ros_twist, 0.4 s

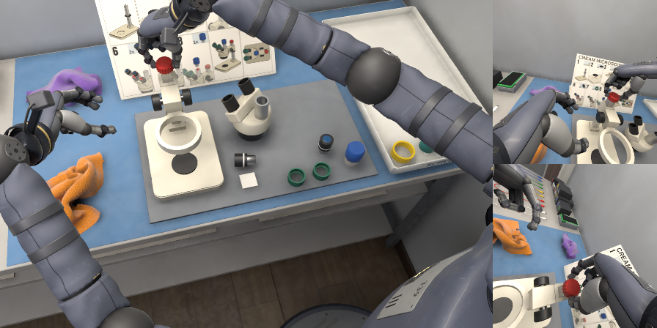R 733 17 1042, 0 0 -100, 89 46 0, 15, tips 5 26 125, 24 66 125, 7 45 69, -10 42 62, -22 41 55. L 688 184 1047, -9 -74 -67, -99 13 0, 56, tips 15 -12 124, 24 -82 125, 7 -82 125, -10 -40 66, -21 -39 59. Base. Camera 158 287 1671, 39 -34 -86, -63 -78 2

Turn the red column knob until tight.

right_twist: {linear: {x: 0.000, y: 0.000, z: 0.000}, angular: {x: 0.00, y: 0.00, z: 0.00}}
right_gripper: {position: 0.003}
right_thumb: {thumb_x: -0.004, thumb_y: -0.043, thumb_z: 0.010}
right_index: {index_x: -0.013, index_y: 0.044, index_z: 0.012}
right_middle: {middle_x: 0.000, middle_y: 0.000, middle_z: 0.000}
right_ring: {ring_x: 0.000, ring_y: 0.000, ring_z: 0.000}
right_little: {little_x: 0.000, little_y: 0.000, little_z: 0.000}
left_twist: {linear: {x: 0.000, y: 0.000, z: 0.000}, angular: {x: 0.00, y: 0.00, z: 0.00}}
left_gripper: {position: 0.056}
left_thumb: {thumb_x: 0.000, thumb_y: 0.000, thumb_z: 0.000}
left_index: {index_x: 0.000, index_y: 0.000, index_z: 0.000}
left_middle: {middle_x: 0.000, middle_y: 0.000, middle_z: 0.000}
left_ring: {ring_x: 0.000, ring_y: 0.000, ring_z: 0.000}
left_little: {little_x: 0.000, little_y: 0.000, little_z: 0.000}
cmd_vel: {linear: {x: 0.000, y: 0.000}, angular: {z: 0.000}}
